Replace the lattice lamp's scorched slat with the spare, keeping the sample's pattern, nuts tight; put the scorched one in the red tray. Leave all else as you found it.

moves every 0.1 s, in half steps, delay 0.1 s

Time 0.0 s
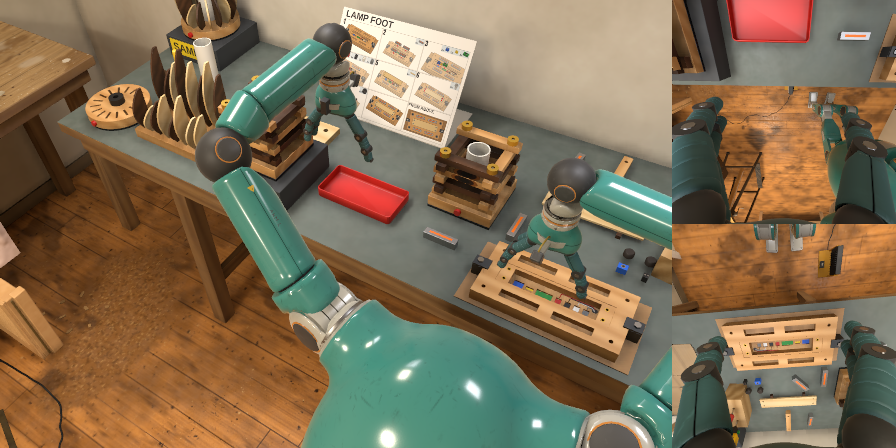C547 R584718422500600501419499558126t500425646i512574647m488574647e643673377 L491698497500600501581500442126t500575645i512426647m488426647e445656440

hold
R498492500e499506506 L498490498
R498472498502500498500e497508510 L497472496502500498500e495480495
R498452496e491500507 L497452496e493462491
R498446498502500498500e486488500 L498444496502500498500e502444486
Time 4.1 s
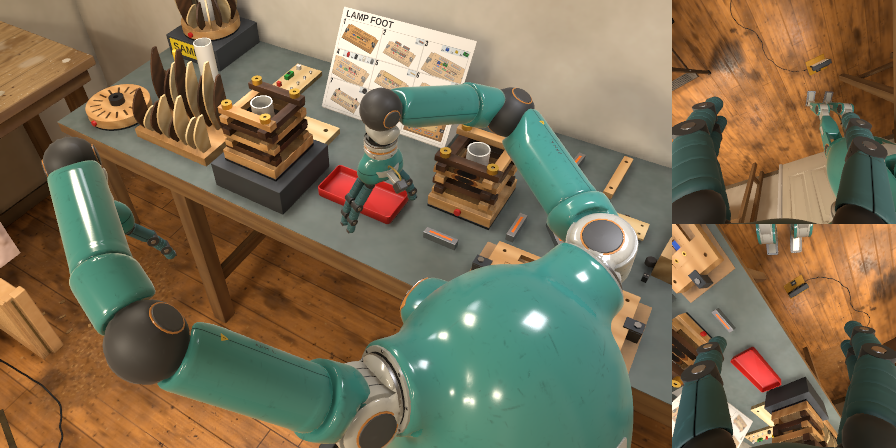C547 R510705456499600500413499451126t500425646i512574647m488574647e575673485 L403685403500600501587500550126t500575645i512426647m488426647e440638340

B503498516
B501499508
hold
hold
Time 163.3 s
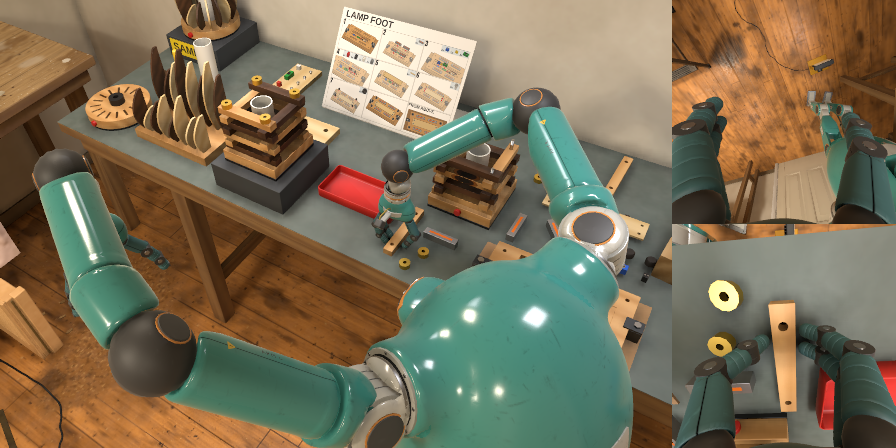C547 R522769493500600500418500557034t500474645i512525646m488525646e590680494 L402685398500600501585500553126t500575645i512426647m488426647e443638335

Rm500504501
hold
Rm500500501
R500500502m500499500
hold
R500486500i500501500m500498500
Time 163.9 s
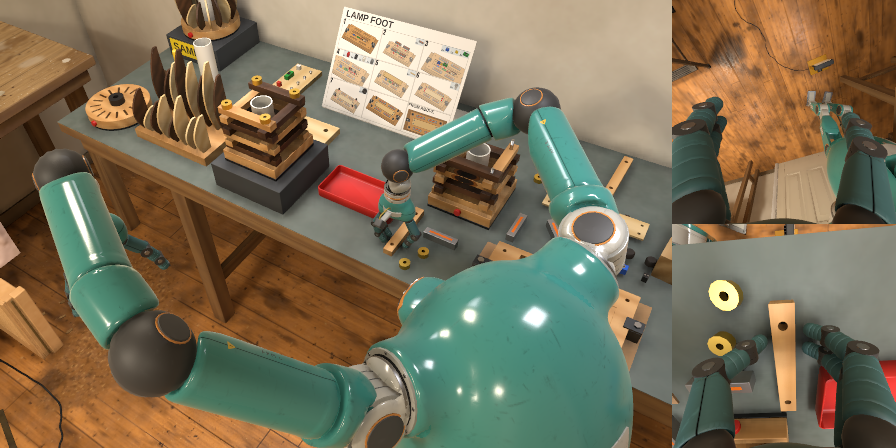C547 R522769493500600500417500556039t500473645i512529647m488528647e591680494 L402685398500600501585500553126t500575645i512426647m488426647e443638335

R500462500i500500501
R500434500500496500500i500498500
R500412500500490500500i500497500
R498396500500478500500e515446490
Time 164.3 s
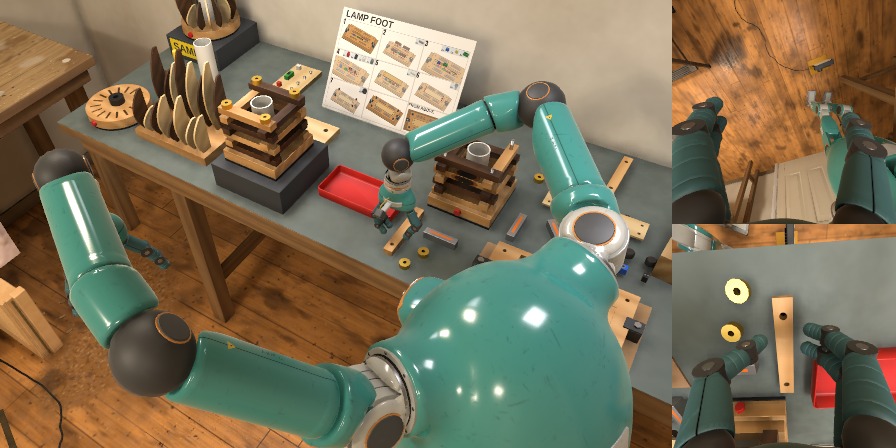C547 R522758493500600500416500555038t500473645i512528647m488526647e592676493 L402685398500600501585500553126t500575645i512426647m488426647e443638335

R500392500500462500500e514446488
R502392500498448500500e516454488
R504392502498442500500e516460488
R519402508500442498500e525468489
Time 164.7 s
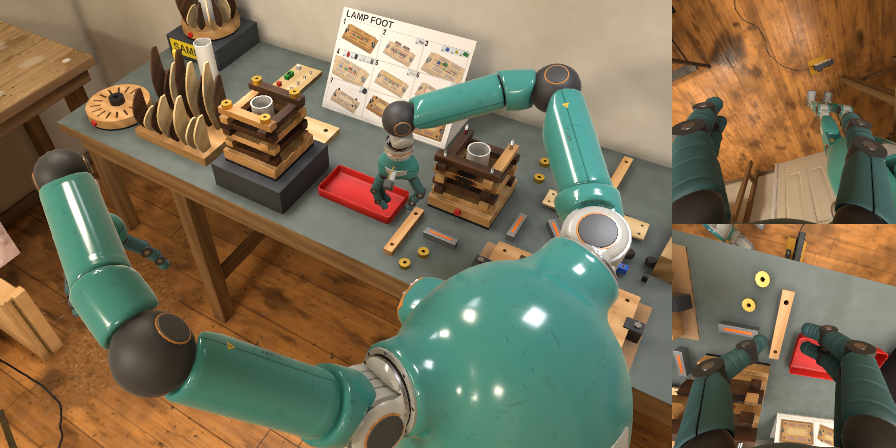C547 R523735493499600500404499526037t500473645i512527647m488526647e596665491 L402685398500600501585500553126t500575645i512426647m488426647e442638335

R544414517500440500500e548472488
R571442527500440500500
R591470533500440500500
R600492536498440498500
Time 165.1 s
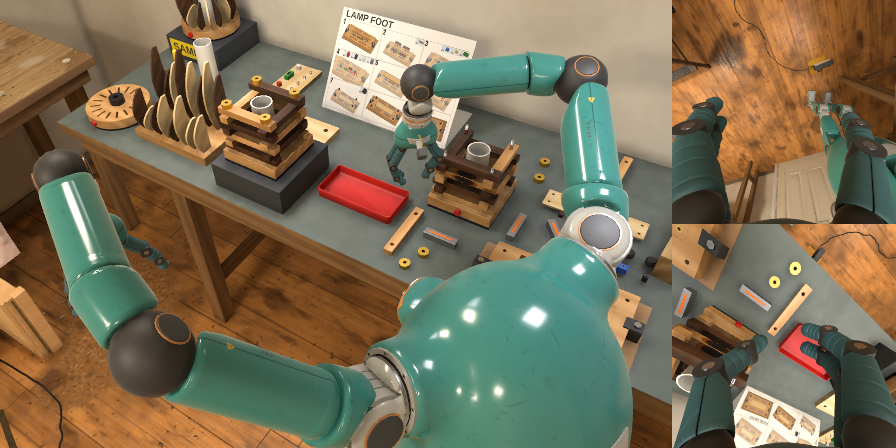C547 R534719497499600501402499482037t500473645i512527647m488526647e606659488 L402685398500600501585500553126t500575645i512426647m488426647e443638335

R602498536498440498500
R602500536500440500500
R602502536500440500500e584508468
R597506534500444500500e573506466
